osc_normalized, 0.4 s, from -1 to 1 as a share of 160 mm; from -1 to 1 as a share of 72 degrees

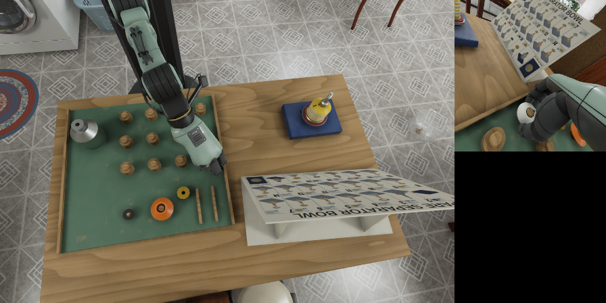R 589 190 34, 0 0 -100, 86 51 0, 49, tips 20 21 149, 31 89 150, 8 89 150, -13 48 73. Base. Camera 821 172 707, -34 11 -94, 15 99 6

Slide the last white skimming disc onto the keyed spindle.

[-0.002, 0.008, 0.104, 0.000, 0.000, -0.007, 0.41, 0.000, 0.000, 0.000, 0.000, 0.000, 0.000, 0.000, 0.000, 0.000, 0.000, 0.008, -0.018, 0.000, 0.000, 0.000]
